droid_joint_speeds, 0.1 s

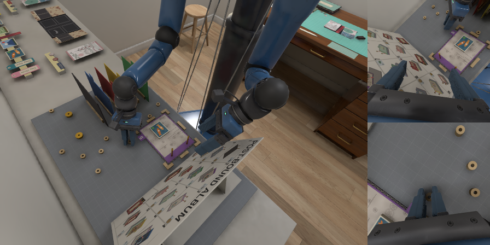R joints -25 14 82 7 -75 159, 540 32 28, 27 27 -93, 71 -71 0, 17. L joints 29 -15 140 34 -99 104, 399 253 197, 56 -32 -77, -76 -56 -32, 94. Torso joints 717. Base. Camera 651 390 670, -43 -37 -82, -74 67 8

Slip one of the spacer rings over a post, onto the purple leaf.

[0.00, 0.00, 0.13, 0.00, -0.12, 0.02, 0.91, 0.00, 0.00, 0.00, 0.00, 0.00, 0.00, 0.00, 0.000, 0.000, 0.000, 0.00]
